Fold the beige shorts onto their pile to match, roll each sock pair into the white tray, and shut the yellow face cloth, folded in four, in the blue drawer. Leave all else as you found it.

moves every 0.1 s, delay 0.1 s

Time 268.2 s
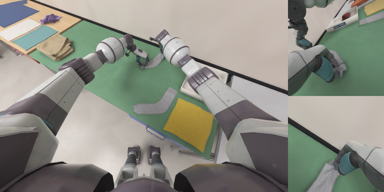C563 R547665456502600503550497587000t519557650i527569654m505565653e577602324 L498672424502600500400502493009t522454651i529427653m506423653e421591330 E500563

L500502500t503477491i500515494m501508497
L500502500t503478491i500516494m501507498
L501503500
Lt502477490i499518494m500506498
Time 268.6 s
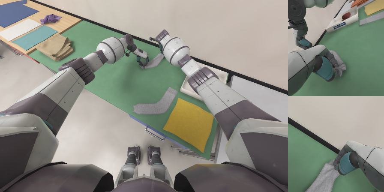C563 R547665456502600503550497587000t519557650i527569654m505565653e577602324 L498672424502600500400502493000t523449650i530429653m506429652e422591330 E500563

R500501500 Li499518493m500507497
Lt502476490i499518493
Lt503475489i499519492
hold
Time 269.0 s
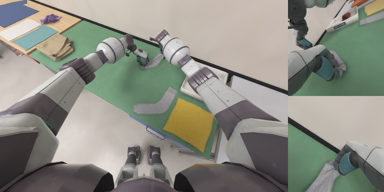C563 R547665456502600503550497587000t519557650i527569654m505565653e577602324 L498672425502600500400502493000t523450651i530429653m506431652e422591331 E500563

Lm500507498
hold
Lm500507497
R500500501 Lt503474489
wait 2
R500495500 L500499500i499520492m501507497
R499489499 L500492500
R499484497 L501486499t503474488i500521492
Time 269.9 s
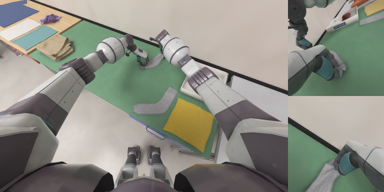C563 R547665456502600503550497587000t519557650i527569654m505565653e577602324 L498672424502600500400502493000t522449651i529429654m506432653e422591330 E500563

R499483495 L500481499e490490502
R500485493 L500481497
R500485492 L500481496t503473488i500521491m500508496
R500485489 L500482495
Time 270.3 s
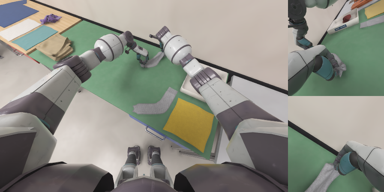C563 R547658454502600503550496587000t519557650i527569654m505565653e580602323 L498665424501600500400501493000t522449651i530429654m506432653e418588331 E500563

R500484486 L500481494
R501483483e518502493 L501480491
R502483480 L500479487
R503484477 L500479483
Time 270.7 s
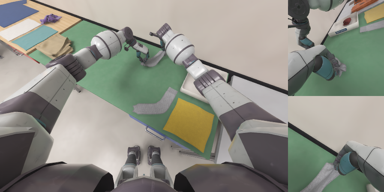C563 R547651448502600503550496587000t519557650i527569654m505565653e586603320 L499656421501600500400502493000t523449651i532430654m505432653e412586330 E500563

R502485476 L501479480e477492494
R503487475 L501480477e477492494
R503490474 L501481475e477493492
R503494474 L501485473
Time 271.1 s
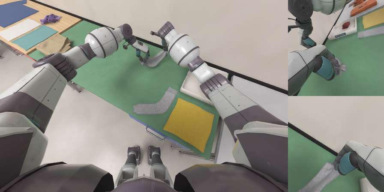C563 R548644438502600504550496587000t519557650i527569654m505565653e594606316 L499647413501600501400501493000t523449651i532430654m505432653e402583328 E500563

R502496475 L501487473
R503498474499501500500 L501492474
R503498474 L502495475499501499500
R503498473499502500500e515505487 L503497474
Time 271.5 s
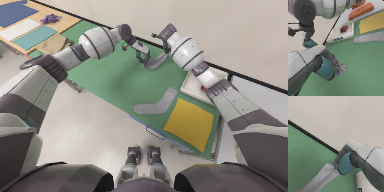C563 R549642428502600504550496586000t519557650i527569654m505565653e601609310 L499642402501600501400501493000t523449651i532430654m505432653e394582324 E500563

R504498473 L502497473499502500500
R503498472 L503498472e487498493
R504498472499501500500 L503497473499502500500e487497493
R504498471499502500500 L503497472e488499492
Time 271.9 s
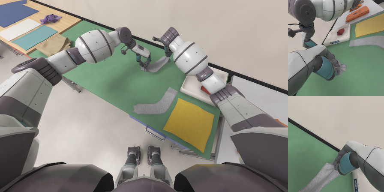C563 R550640416502600504552496585000t519557650i527569654m505565653e607611303 L500640391502600500400502495000t523449651i532430654m505432653e388582320 E500563

R504499471 L503498470499502500500e488501491
R503499471499502500500 L503498470e489500491
R503499470 L504498470
R504499470499501500500 L504498470500501500500
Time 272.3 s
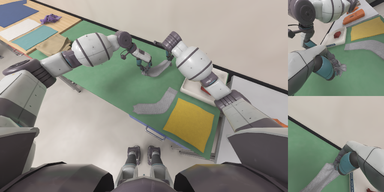C563 R552639404502600503554496584000t519557650i526569654m505565653e612614297 L502640379502600500400502497000t523449651i532430654m505432653e383582317 E500563

R504500469499501500500 L504499469500502500500
R504500469499502500500 L504499468499502500500
R504499470e513502485 L504499469499502500500
R504500470499502500500e513501485 L504499469m501508497
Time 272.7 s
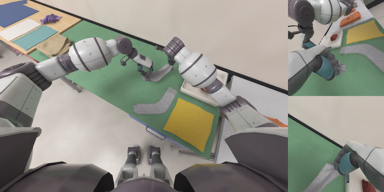C563 R553639391502600503555496583000t519557650i526569654m505565653e617616289 L503639366502600500400502499000t523449651i532430654m505432653e379582313 E500563

R504500470 L503499469500502500500
R503500470 L503499469
R504500470499501500500 L503500469499502500500e493500494
R503501470 L504501469t502473488e493500495
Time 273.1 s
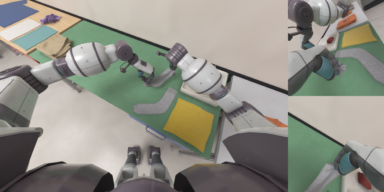C563 R555639379502600503557496582000t519557650i526569654m505565653e623617282 L505638353502600501400502501000t523449651i532430654m506432653e375583310 E500563

R503500472500501500500 L503500472
R502501481 L502501480
R501500492 Li497521491
hold
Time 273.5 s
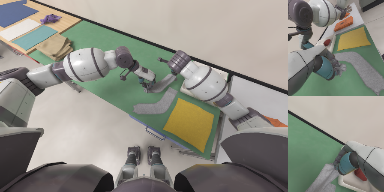C563 R556639368502600504558496582000t519557650i526569654m505565653e627618275 L506638342501600500400501502000t523448651i532430654m506432653e373583308 E500563

L500500501
R500501501499500500500 Li496521491m501508496
hold
hold
